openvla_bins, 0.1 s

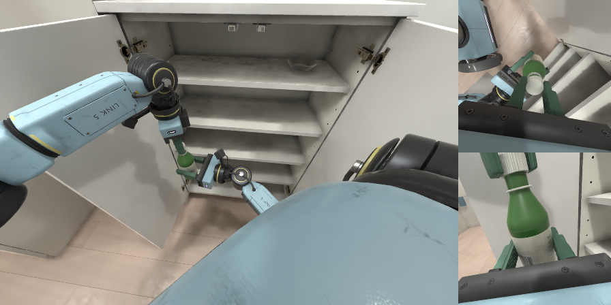R -160 44 546, -96 -20 17, 26 -74 62, 53. L -148 -20 463, 0 63 78, -33 -73 60, 28. Camera 1146, 0 -68 -73

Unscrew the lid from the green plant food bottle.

128 128 128 128 127 127 100 128 128 128 128 128 128 0
